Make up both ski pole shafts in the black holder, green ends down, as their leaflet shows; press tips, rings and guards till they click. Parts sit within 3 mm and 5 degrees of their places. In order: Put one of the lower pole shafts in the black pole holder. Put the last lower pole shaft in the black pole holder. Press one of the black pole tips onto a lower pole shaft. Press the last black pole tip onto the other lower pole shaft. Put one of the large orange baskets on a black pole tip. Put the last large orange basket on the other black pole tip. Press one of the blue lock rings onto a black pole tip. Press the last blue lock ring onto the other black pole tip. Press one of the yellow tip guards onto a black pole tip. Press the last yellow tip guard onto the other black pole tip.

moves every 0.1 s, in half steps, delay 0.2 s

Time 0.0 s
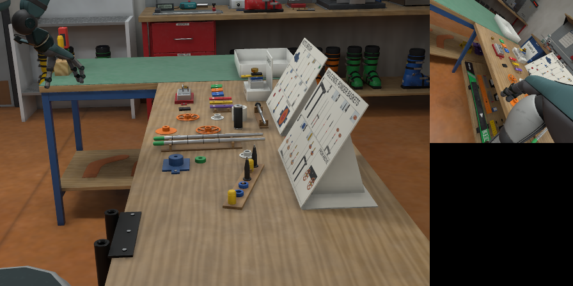C519 R373604714500600500574500567096t515488623i524605624m506606625e385474720

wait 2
Ri501500500
Ri502500500m501500500
Rm502500500
Rm502500500
hold
Ri501500500
hold
Rt500501500i501499500m500499500
R506500500501504501500t500511501i500485501m500488500
R515502498502510504500t500512501i500485501
R528506496502518507500t500515501i500487500m500488500
R541508494503526511500t500513500i500489500m500488500
R548508492504532514500t500513500i500488500m500488500
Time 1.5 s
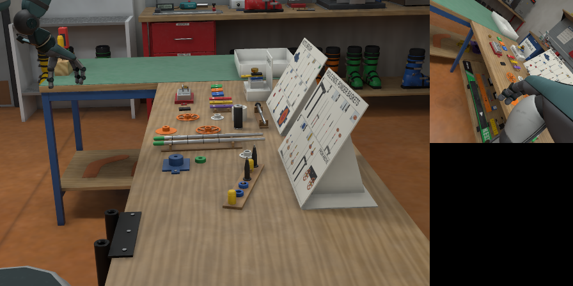C519 R376605714497600502579501561077t515500624i524590625m506595625e387473718

R552508493504534514500t500512500i500488500m500488500
R553508492504534514500t500512500i500488500m500488500
R555508490504534514500t500510500i500488500m500488500
R555510490505534512500t500509500i500490500m500488500
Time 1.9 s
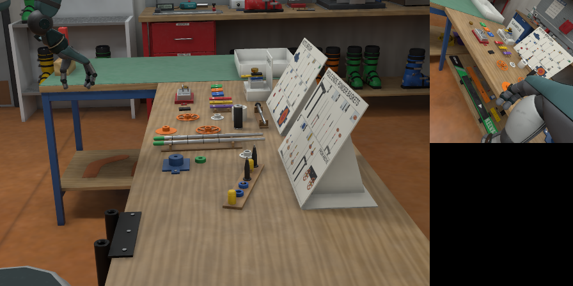C519 R386607713487599507591509540048t515515624i524576625m506580625e392469710

R558510490505534512500t500509500i500495500m500493500
R559510488505534512500t500503500i500497500m500495500
R559510488505532512500t500504500m500496500
R559510488504532514500t500502499i500497499m500498499
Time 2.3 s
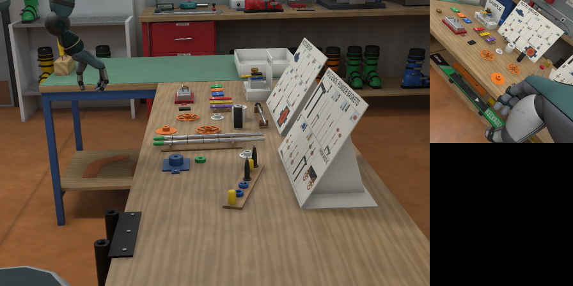C519 R398609711480597515597518517028t515525625i524567625m506569625e395467702

R560512490505534515500t501511497i499494498m500495498
R560512490506534514500t500504499i500498499m500498499
R560512487505534512500t501508498i499497499m500496499
R562510486505532512500t501511497i499495499m500494498
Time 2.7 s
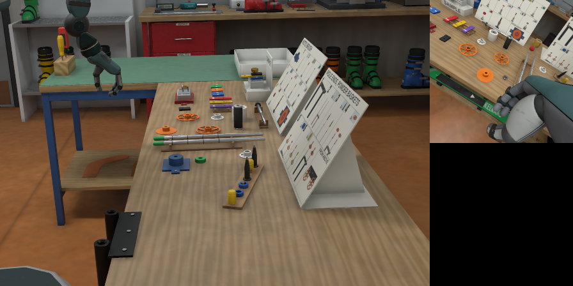C519 R410611710474593525596528493016t516532623i523562624m506564624e398467697

R563510487505532512500t500498501i500502501m500501501
R552510490505528510500t499492503i501505502m500504502
R538506491503520508500t499490503
R522504493502512504500
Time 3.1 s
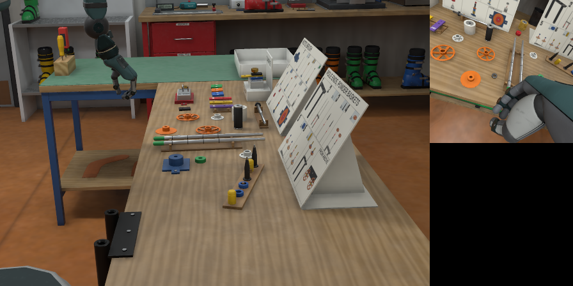C519 R422614709473590535588538473015t516533623i523563625m506563625e401469692

R510502495
hold
hold
hold
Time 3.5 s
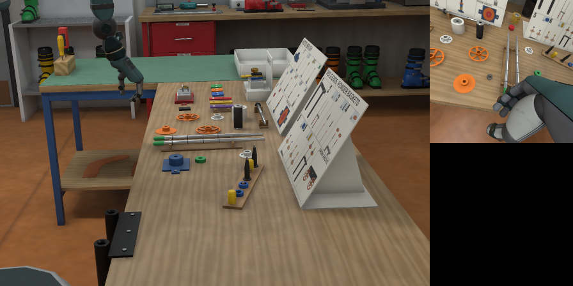C519 R425614708473589537586540468022t515528624i524566626m506566625e401470691

B505500495
B518500485
B532499473
R507504498 B538499467
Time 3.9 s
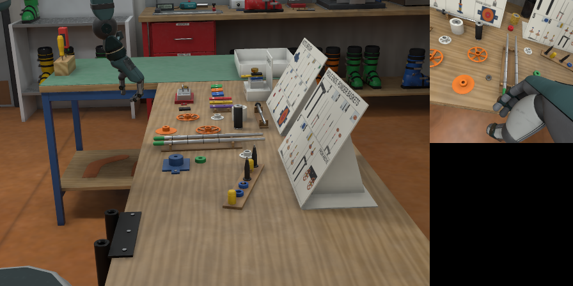C519 R428614706474589537586539467022t515528624i524566626m506566625e405470689

B533499472
B519500484
R492494503
hold
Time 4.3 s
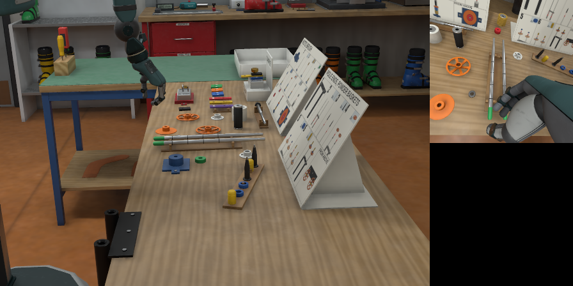C519 R446615698476589539583540460022t515528624i524566626m506566625e420470683

hold
hold
hold
R499500499
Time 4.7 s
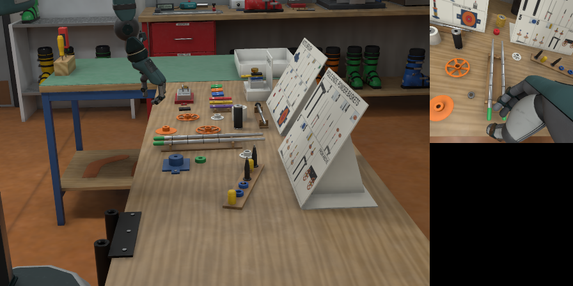C519 R446614698476589539583540460022t515528624i524566626m506566625e419470683

hold
hold
hold
hold
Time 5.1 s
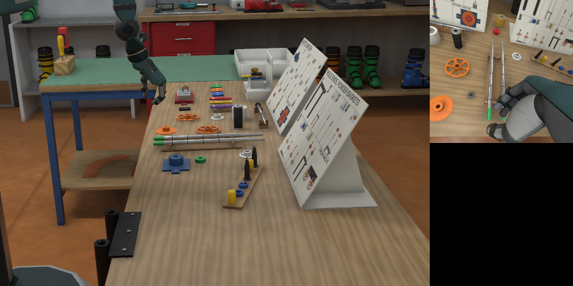C519 R445614698476589539583539460022t515528624i524566626m506566625e420470683

hold
R500498500e497500500
Re496500499
Re496500499
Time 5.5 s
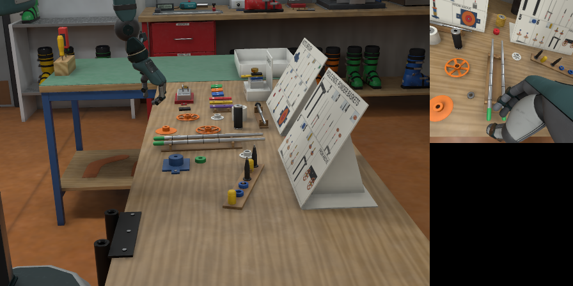C519 R445614698477589539583539460022t515528624i524566626m506566625e419470683

Re496500499
Re493500499
Re491502498
Re489500498
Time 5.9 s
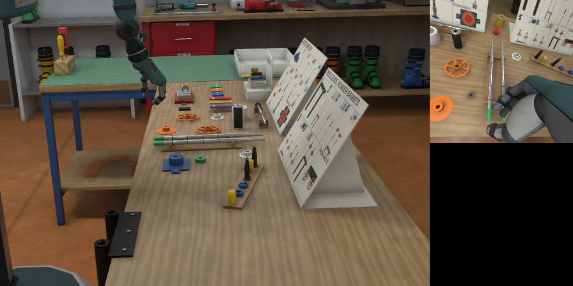C519 R445614698477589539583539460022t515528624i524566626m506566625e418470683

Re489500498
Re489500498
Re486502498
Re484502497
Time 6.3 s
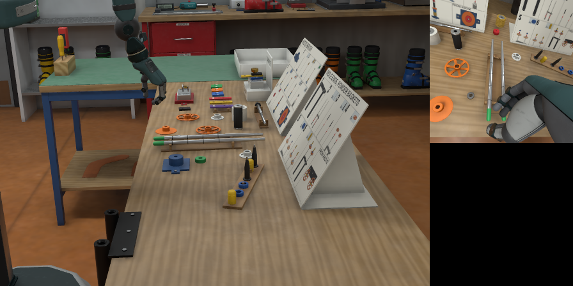C519 R445614698477589539583539460022t515528624i524566626m506566625e416470682

Re481502497
Re480502495
Re477504496
Re477504496
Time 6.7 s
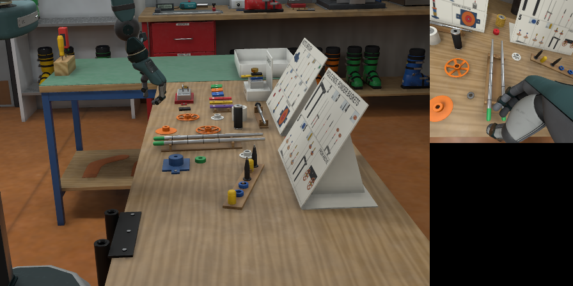C519 R445614698477589539583539460022t515528624i524566626m506566625e412471681

Re477504496
Re477506496
Re476506494
Re474508496
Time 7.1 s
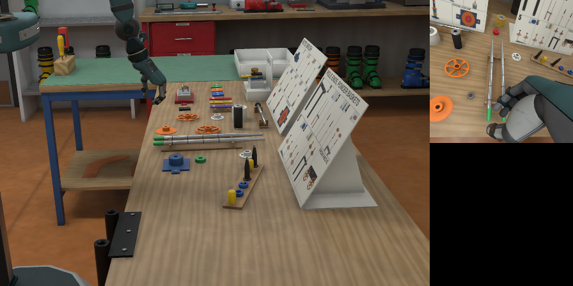C519 R445614698477589539583539460022t515528624i524566626m506566625e407472680

Re473508494
Re473510494
Re473510494
Re473510494
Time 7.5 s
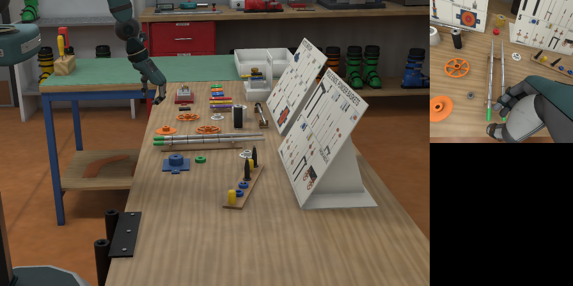C519 R445614698477589539583539460022t515528624i524566626m506566625e402474679

Re473512494
Re471512493
Re470514494
Re468516493
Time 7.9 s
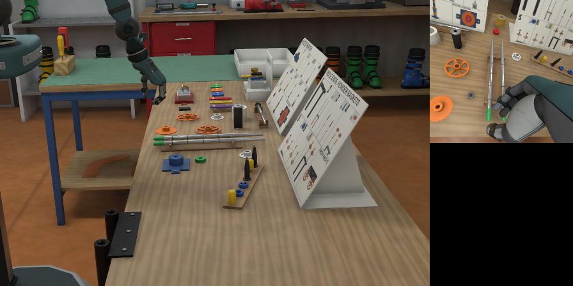C519 R445614698477589539583539460022t515528624i524566626m506566625e396477677

Re468518493
Re468518493
Re468518493
Re468520493
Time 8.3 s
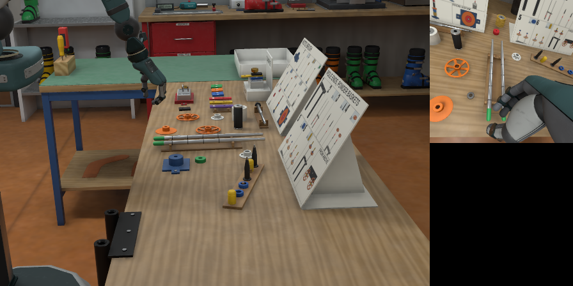C519 R445614698477589539583539460022t515528624i524566626m506566625e389480676

Re468522493
Re468522493
Re473520494
Re477518496
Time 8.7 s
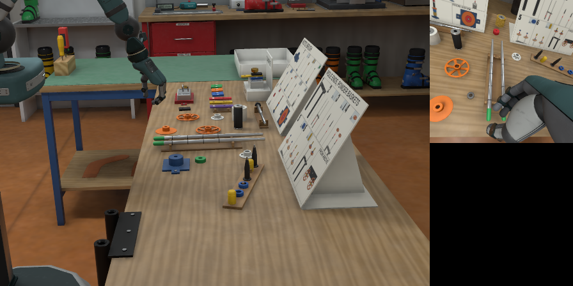C519 R445614698477589539583539460022t515528624i524566626m506566625e382485674

Re481516497
R500502500e484516497
Re487514496
Re489512498
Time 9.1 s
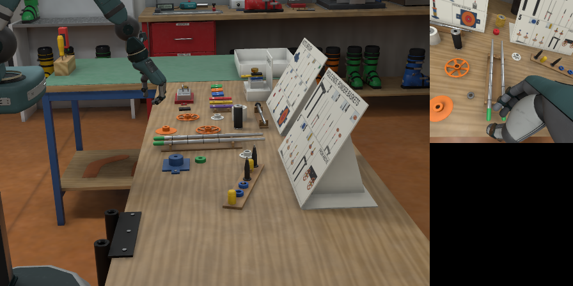C519 R445614698477589539583539460022t515528624i524566626m506566625e377488673

hold
Re493508499
hold
hold
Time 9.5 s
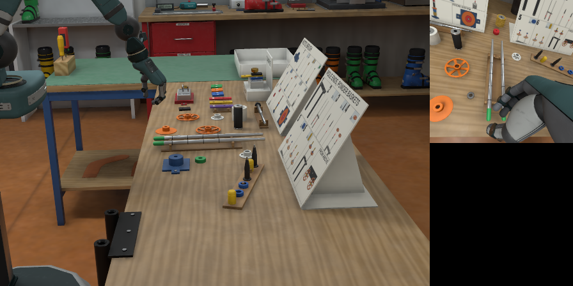C519 R445614698477589539583539460022t515528624i524566626m506566625e375490673

hold
hold
R510506498501506501500
R524510495502512504500
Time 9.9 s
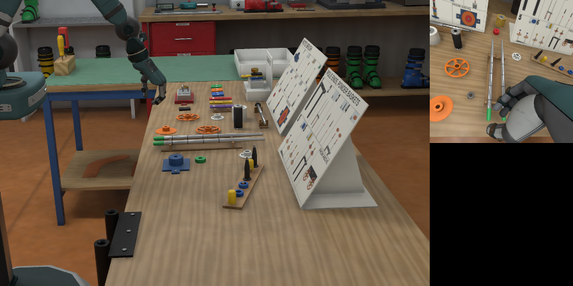C519 R445614698477589539583540460022t515528624i524566626m506566625e375490673

R542516489503520508500
R556520486505526510500
R563522484505530510500
R566522484503532511500
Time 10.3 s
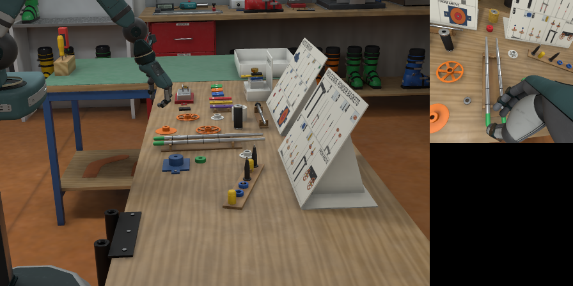C519 R455618696478586545572546448022t515528624i524566626m506566625e383494673

R567524482503532511500
R568526481503532511500
R567524482503532511500
R567524482503532511500
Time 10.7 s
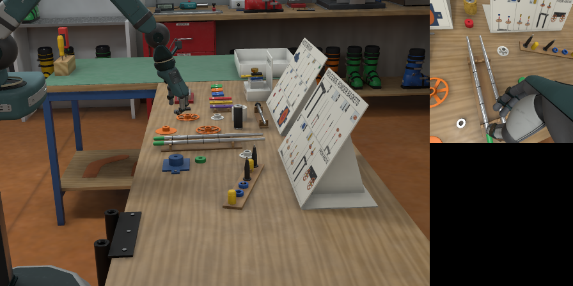C519 R468622693481583552556552436022t515528624i524566626m506566625e395503673

R570524482502532510500
R570524482502532510500
R570524485502532510500
R570526485502532510500
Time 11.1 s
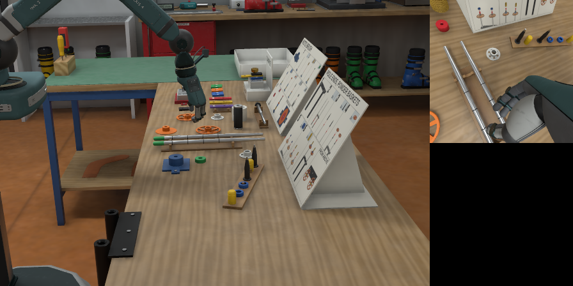C519 R483627690487581557534558426022t515528624i524566626m506566625e406515672

R569524484501532511500
R566522484499530510500
R552518490500522506500
R535512494500516503500
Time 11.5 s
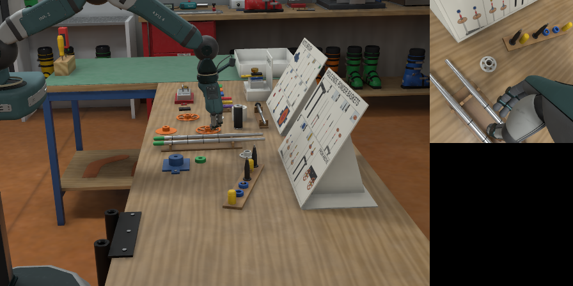C519 R499632687494580560511560421022t515528624i524566626m506566625e417531671

R517506496
R504502498500502500500
R500500500
hold
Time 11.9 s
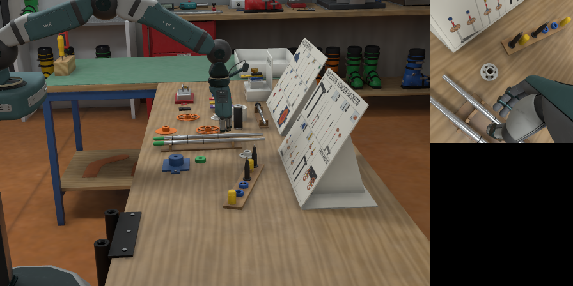C519 R503634686497580560504560420022t515528624i524566626m506566625e420537671

R500502500
R500518500
R500538500
R500552503
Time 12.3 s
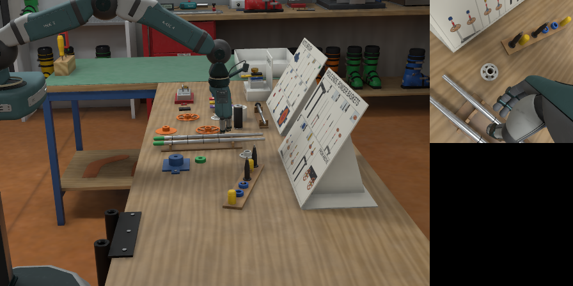C519 R503635686497580560504560420022t515528624i524566626m506566625e420538671

R499556507
R499544513500498500500
R498528514
R499514510500498500500
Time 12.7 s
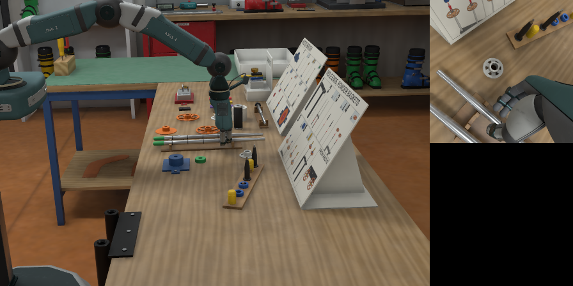C519 R503646688496580560505560420022t515528624i524566626m506566625e422545672

hold
hold
hold
Rt500506500i500494500m500495500
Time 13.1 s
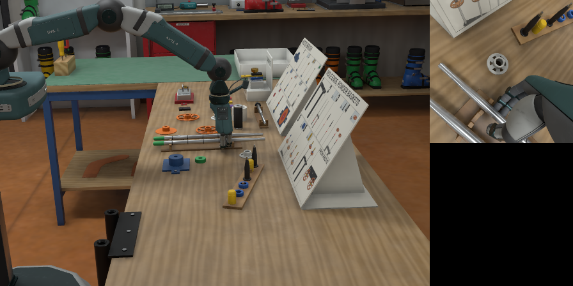C519 R503648689496580560506560420022t515528624i524566626m506566625e422546673

hold
Ri500494500m500495500
Rt500505500i500493500m500494500
Rt500502500i500498500m500494500
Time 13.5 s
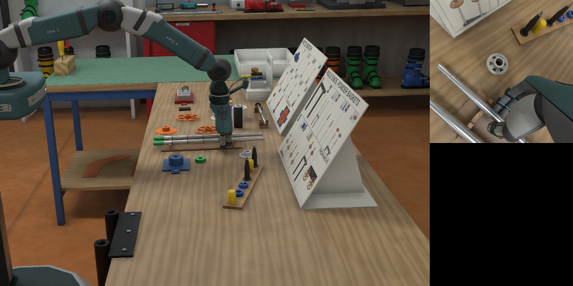C519 R503648689496580560506560420013t515533624i524561626m506561626e422546673

Rt500504499i499496499m500498499
Rt501514495i498493497m500495497
Rt502522491i498489495m500492494
R500490500t502523490i498489495m499490494
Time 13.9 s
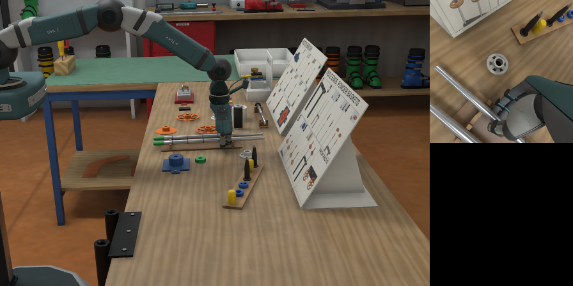C519 R503648689496580560506560420009t515535624i524559626m506559626e422546673

R499474499t502523491i498487495m499489495
R495450493500502500500
R489426482
R480418466501506499500
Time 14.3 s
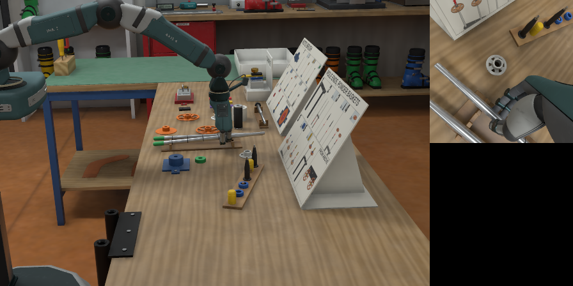C519 R502640688496580560505560420008t514536624i525558625m506560625e421542672

R469424448500508497500
R461432435500510497500
R458438430501512499500
R457444426500514497500
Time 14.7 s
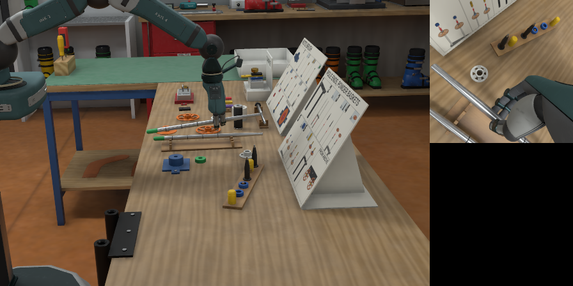C519 R496624676503580560501560420008t514536624i525558625m506560626e414524667

R455448424500514494500t504522491m499488494
R452450422499514489500
R451454420499516486500
R451456420498516485500
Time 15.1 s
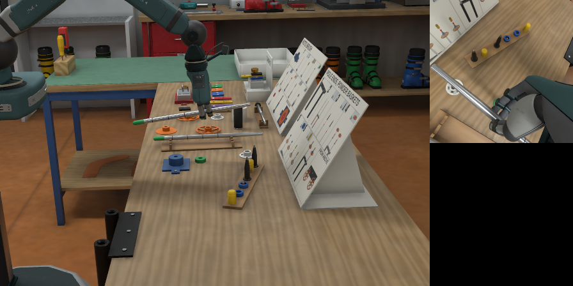C519 R488614662513579559497560420008t514536624i525558625m506559625e403510660

R449460419496516480500
R449462419496518478500
R449464419496518478500
R457472431495516482500
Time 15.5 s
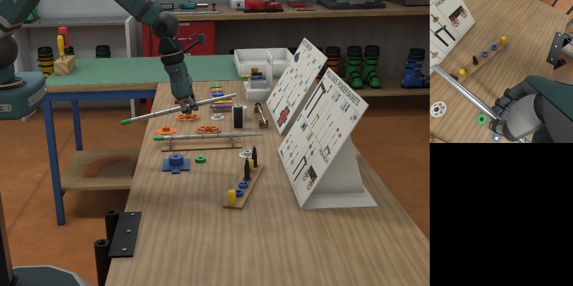C519 R478605644532577555495559419008t515536624i525558625m505559625e388498655

R468480449496512486500
R481488467497506492500t505522491
R492496485498502496500
hold
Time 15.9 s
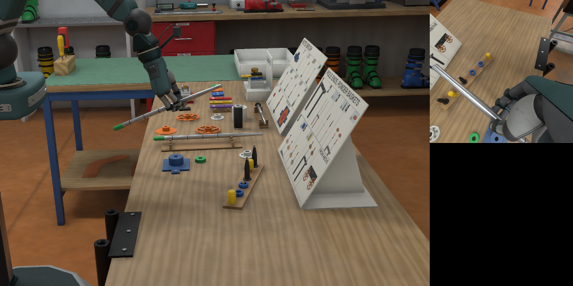C519 R471600633545574549495557418008t515536624i525558625m505559625e378493653

hold
hold
R492490488498502496500
R483482474497506489500
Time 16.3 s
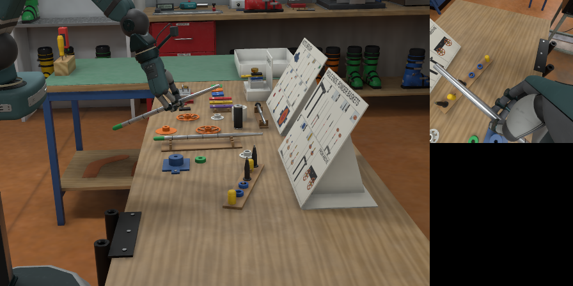C519 R471600633546574549495557418008t515536624i525558625m505559625e378493653

R472472459493510481500
R465464447489514474500
R460462440487516470500
R457466437486516471500
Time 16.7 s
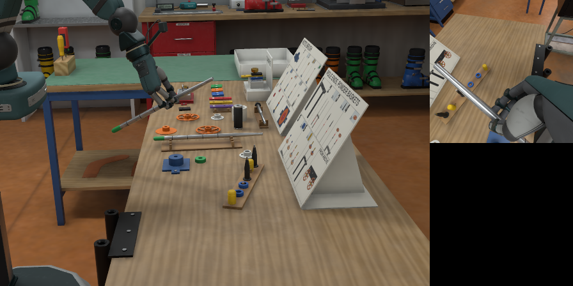C519 R467595624559569542497553416008t515536624i525558625m505559625e370489653

R457472437486516471500
R458476436484516472500
R460478437483516471500
R460482437482516473500
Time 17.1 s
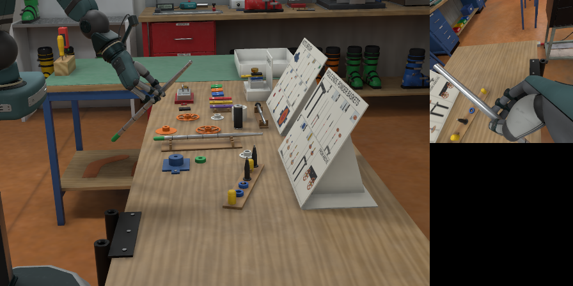C519 R458587609579556525498543410008t515536624i525558625m505559625e360486654

R458486436482516473500
R458490436482518473500
R460496437480516474500
R460498437479516476500
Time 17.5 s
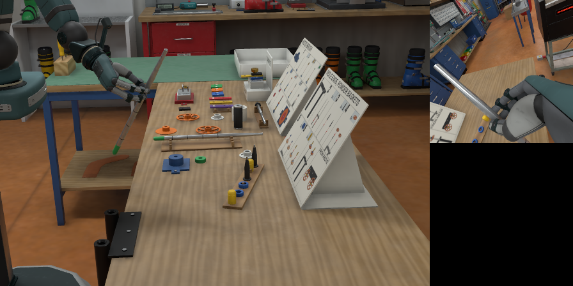C519 R450583595591540508494532405008t516536624i525558625m505559625e359486652

R461502435479516476500
R461506435477516474500i496486495
R461510435477516474500
R461514435476516476500
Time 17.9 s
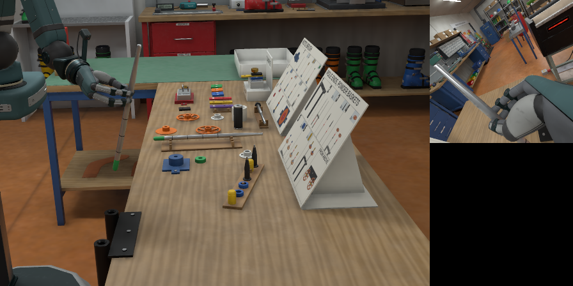C519 R443583583597525494489519403008t516536624i524558626m505559625e365489643

R461516435475516477500
R463520440476516479500
R471518452482512484500
R480512466487508488500
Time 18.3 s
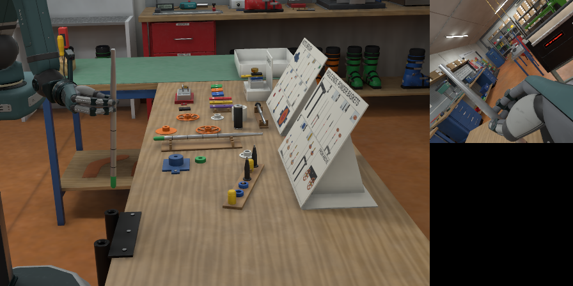C519 R435586569598507480480505402008t516536624i523559626m505558625e374499627

R486506482
hold
R499500499
hold
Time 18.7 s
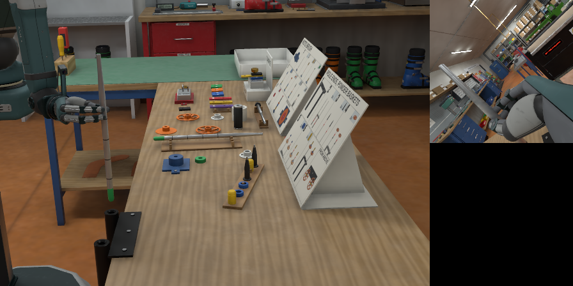C519 R433587565597500476476500403008t516536624i523559626m505558625e376504621

R500500500500500500500t503522492
hold
hold
Rm500490495
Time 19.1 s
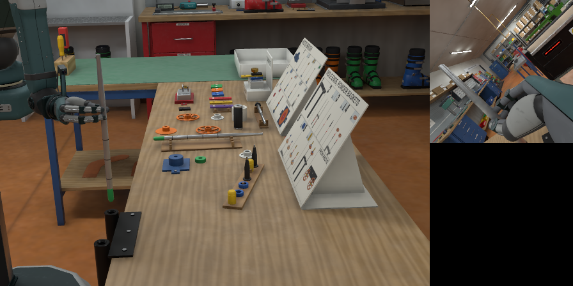C519 R433587565597500476476500403008t516536624i523559626m505558625e376504621

Rt502522491
hold
hold
hold
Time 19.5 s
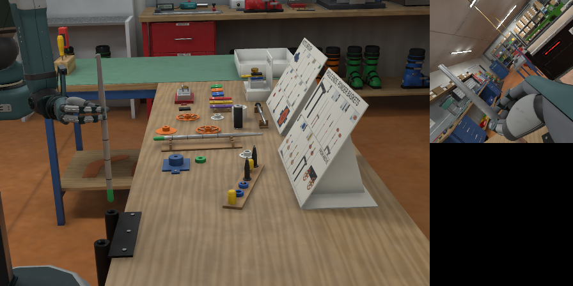C519 R433587565597500476476500403008t515536624i523559626m506558625e376504621

hold
hold
R500514497497500497500
R501526496494500497500
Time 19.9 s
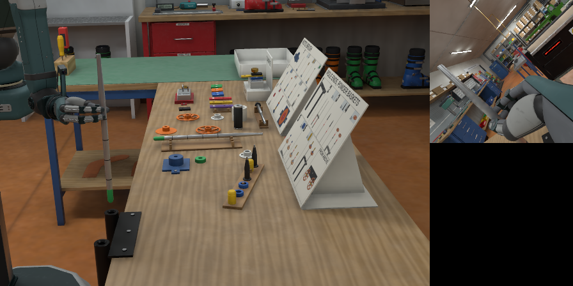C519 R433587565597500476476500403008t515536624i523559626m506558625e376504621

R501532496494500497500
R499534499
R499540501
R500548500
